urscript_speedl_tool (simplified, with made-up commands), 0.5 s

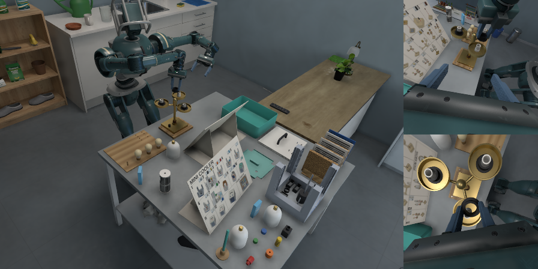R -97 922 1578, -8 97 -25, -98 -3 21, 35. L 48 884 1743, -44 57 -69, -84 0 53, 99. Base. Camera 1193, 5 63 77, 100 -8 0

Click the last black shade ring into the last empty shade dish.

right: speedl(in_tool([-0.041, -0.028, -0.012, 0.00, 0.00, 0.00]), a=5)
right: rq_move(254)
left: speedl(in_tool([0.000, 0.000, 0.000, 0.00, 0.00, 0.00]), a=5)
left: rq_move(25)
set_base([0.000, 0.000, 0.000])
